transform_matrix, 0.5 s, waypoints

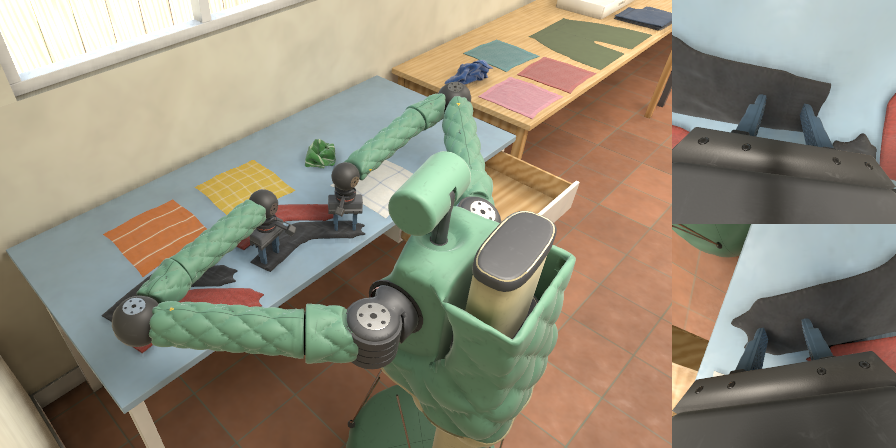R 491 -188 817, 0 0 -100, 78 63 0, 49. L 596 69 817, 0 0 -100, -7 100 0, 49. Base. Camera -353 895 2031, 48 -58 -66, -78 -63 -1
right matrix: -0.630 0.776 0.000 0.491 0.776 0.630 -0.001 -0.188 -0.001 0.000 -1.000 0.817; gripper: 0.049
left matrix: -0.997 -0.072 -0.002 0.596 -0.072 0.997 -0.005 0.069 0.002 -0.005 -1.000 0.817; gripper: 0.049
base: 0.000 0.000 0.000

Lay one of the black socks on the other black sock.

right matrix: -0.630 0.776 0.000 0.491 0.776 0.630 -0.001 -0.188 -0.001 0.000 -1.000 0.813
left matrix: -0.997 -0.072 -0.002 0.595 -0.072 0.997 -0.005 0.069 0.002 -0.005 -1.000 0.812
